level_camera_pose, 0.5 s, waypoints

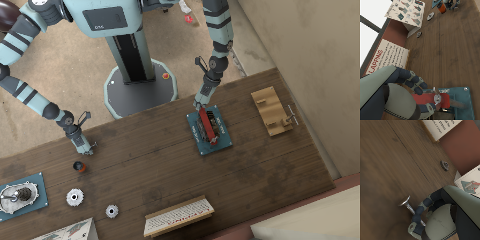R -432 1330 299, 0 100 1, 44 1 -90, 0, tips 15 31 90, 16 44 92, 5 36 57, -8 34 51. L 58 1155 449, 1 100 0, 50 -1 87, 25, tips 12 -20 104, 20 -59 105, 5 -58 105, -9 -34 55. Base. Camera 1335, -2 95 31, 100 2 0
R392832325500600501544501410000t500500500i500500500m500500500r500500500 L515789362501600500550499587025t500500500i500500500m500500500r500500500 B500500500

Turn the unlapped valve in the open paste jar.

R392824324500600501544501410000t500504498i501496498m500500497r500500497
